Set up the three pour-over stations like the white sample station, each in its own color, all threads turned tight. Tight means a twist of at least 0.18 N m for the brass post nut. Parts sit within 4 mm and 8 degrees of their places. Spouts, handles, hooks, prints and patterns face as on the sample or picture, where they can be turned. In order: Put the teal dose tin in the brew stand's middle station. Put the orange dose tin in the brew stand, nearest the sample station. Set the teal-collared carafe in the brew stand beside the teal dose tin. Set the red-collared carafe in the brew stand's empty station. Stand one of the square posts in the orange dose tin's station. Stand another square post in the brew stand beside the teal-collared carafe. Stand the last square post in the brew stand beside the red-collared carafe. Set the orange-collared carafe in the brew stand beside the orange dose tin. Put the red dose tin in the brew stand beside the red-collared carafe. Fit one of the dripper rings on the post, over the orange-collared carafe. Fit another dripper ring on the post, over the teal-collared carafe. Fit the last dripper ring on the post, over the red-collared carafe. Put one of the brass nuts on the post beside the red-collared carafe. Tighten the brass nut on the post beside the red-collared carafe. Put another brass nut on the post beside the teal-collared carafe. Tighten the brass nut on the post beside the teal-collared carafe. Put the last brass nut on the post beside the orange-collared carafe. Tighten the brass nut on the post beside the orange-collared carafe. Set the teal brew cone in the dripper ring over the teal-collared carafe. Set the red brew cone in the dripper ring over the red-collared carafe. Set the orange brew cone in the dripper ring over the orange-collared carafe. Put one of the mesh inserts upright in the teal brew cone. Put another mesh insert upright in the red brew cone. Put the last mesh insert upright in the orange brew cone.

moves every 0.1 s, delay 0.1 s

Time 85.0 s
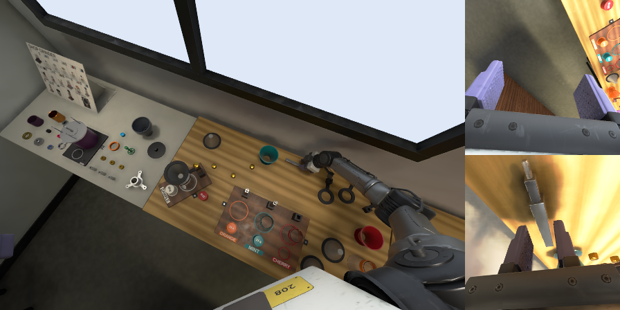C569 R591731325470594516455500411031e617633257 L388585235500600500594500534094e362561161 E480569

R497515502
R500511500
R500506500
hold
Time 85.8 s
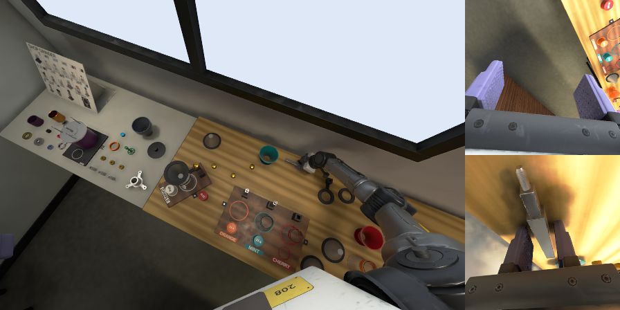C569 R590736326470594515454500411031e612636259 L388585235500600500594500534094e362561161 E480569

hold
hold
hold
hold
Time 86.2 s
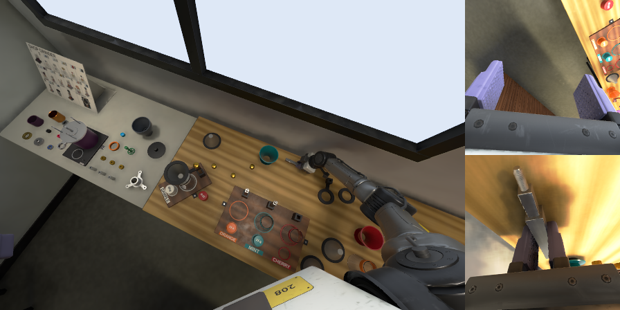C569 R590736325470594515454500411016e611636259 L388585235500600500594500534094e362561161 E480569

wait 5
R501500500
hold
hold
hold
R501490500498502499500
R501480499495504498500
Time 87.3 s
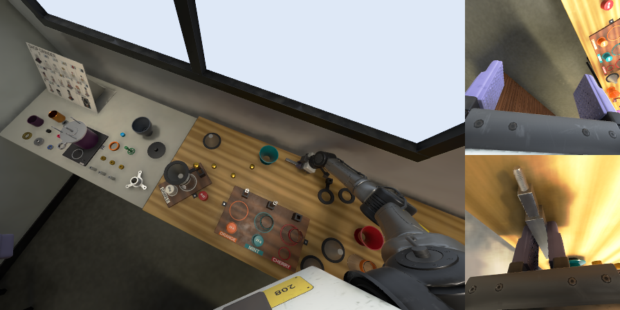C569 R590735325470594515454499411016e612636259 L388585235500600500594500534094e362561161 E480569

R501469497491507497500
R500464493487509496500
R498471487485510495500e519481504
R497482481485511495500e512487503
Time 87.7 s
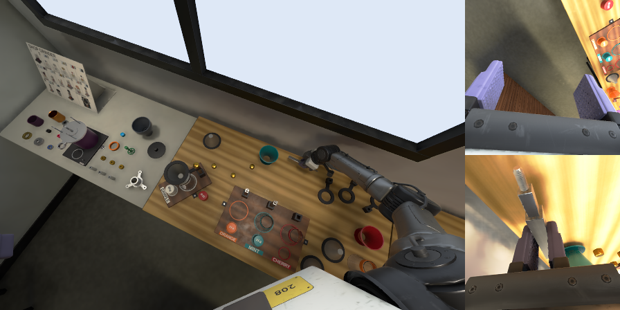C569 R590721322478597501442488419016e622627260 L388585236500600500594500534094e362561161 E480569

R495490476485511496500e507493501
R496491476485510496500
R496491477486510495500
R496491477486510495500
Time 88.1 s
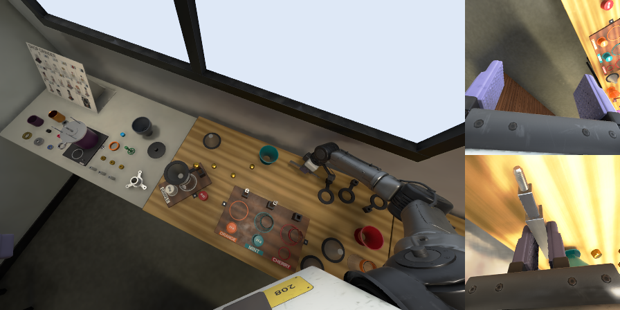C569 R588718313483597485431477431016e624625260 L388585235500600500594500534094e362561161 E480569

R496491476485511495500
R496490476485511495500
R495490477485510495500
R495491477485510495500
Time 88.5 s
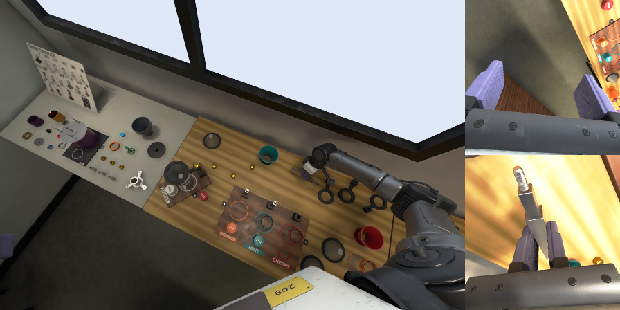C569 R587714302487593465418470452016e626624259 L388585235500600500594500534094e362561161 E480569

R494490477486510495500
R495490476486510495500
R496490477485511496500
R495490477485511496500
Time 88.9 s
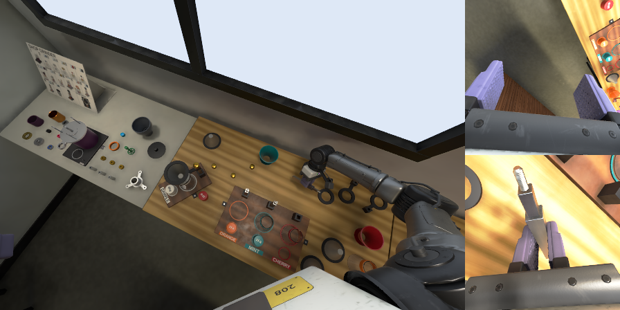C569 R584709291486584447409468472016e626624258 L388585235500600500594500534094e362561161 E480569

R495490477485510495500
R494490477485510495500
R494489478486511495500
R495489478486511495500
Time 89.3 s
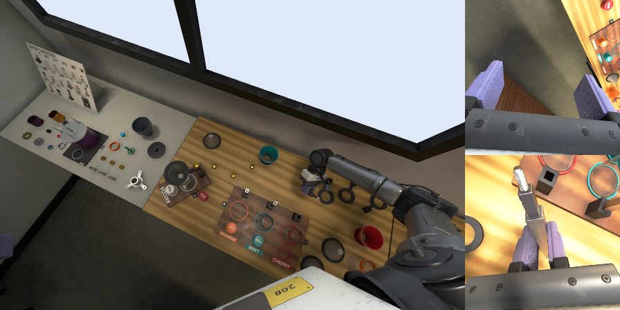C569 R582705281483572433404471494016e626625257 L388585235500600500594500534094e362561161 E480569

R495489477485510495500
R495490477485510495500
R494490478486510495500
R495489478486511495500
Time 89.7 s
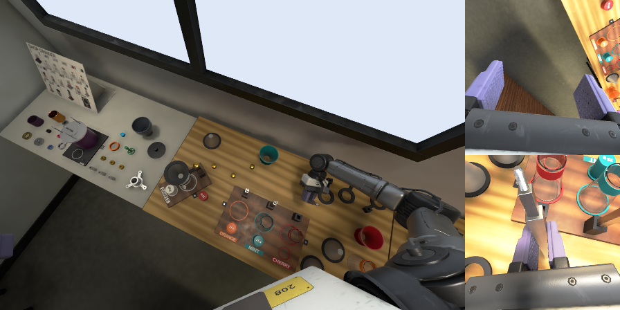C569 R579701271476558422403480514016e627625254 L388585235500600500594500534094e362561161 E480569

R494489478485511495500
R494489478485510495500
R494489478485510495500
R495491480486510496500
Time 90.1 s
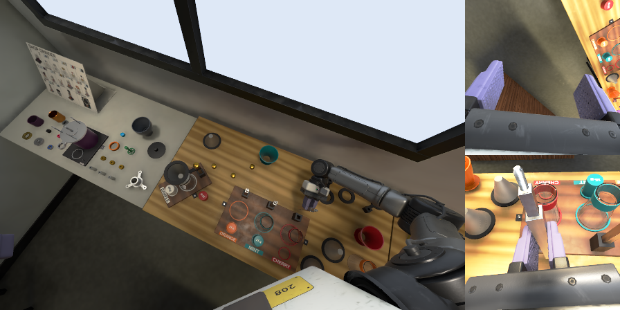C569 R576696262467542415406493533016e629625249 L388585235500600500594500534094e362561161 E480569

R496500485490508497500
R497508491494505498500
R498507496497502499500
hold
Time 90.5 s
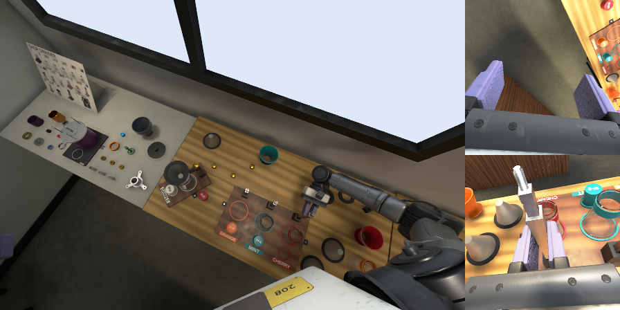C569 R575698257461534414409500541016e628627247 L388585235500600500594500534094e362561161 E480569

hold
R501501501
R501504500499500500500
R501506500
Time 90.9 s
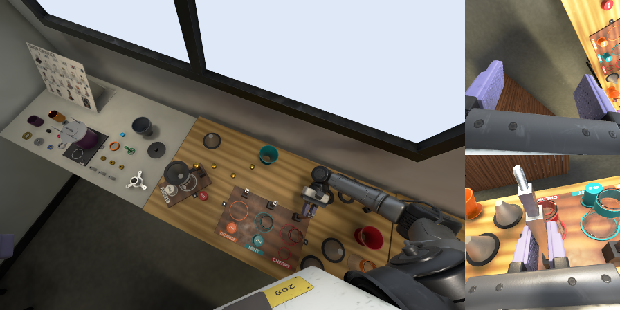C569 R575699257461534414409500541016e627628247 L388585235500600500594500534094e362561161 E480569

R501507500
R501508501
R500509500
R499511500
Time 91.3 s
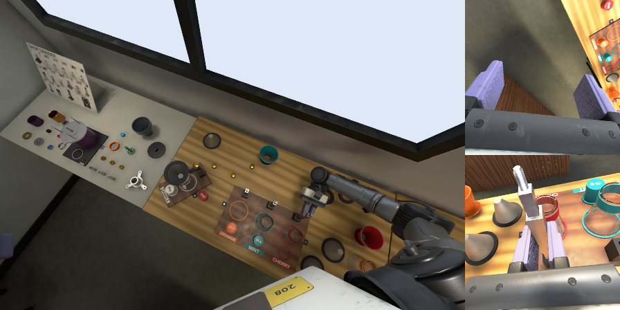C569 R576702257461533414409500541016e626629247 L388585235500600500594500534094e362561161 E480569

R500512500
R501515501
R501517501
R501518501
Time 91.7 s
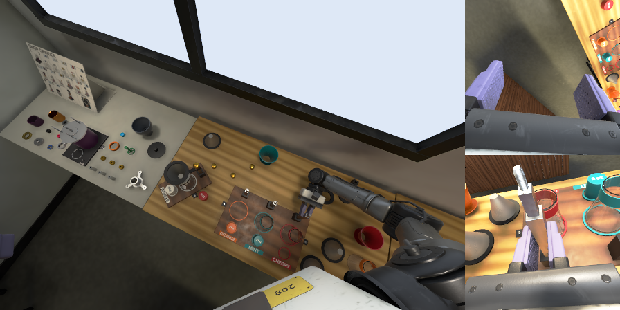C569 R575707257461531414409500541016e621633248 L388585235500600500594500534094e362561161 E480569

R501519501
R500520501
R501514501
R501507501
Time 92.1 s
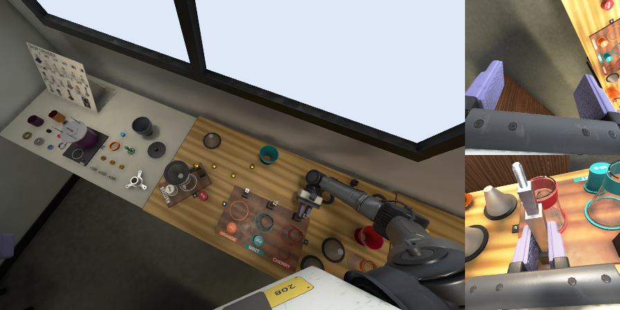C569 R575713257461532414409500541016e617637249 L388585235500600500594500534094e362561161 E480569

hold
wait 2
R501501501501500499514
hold
hold
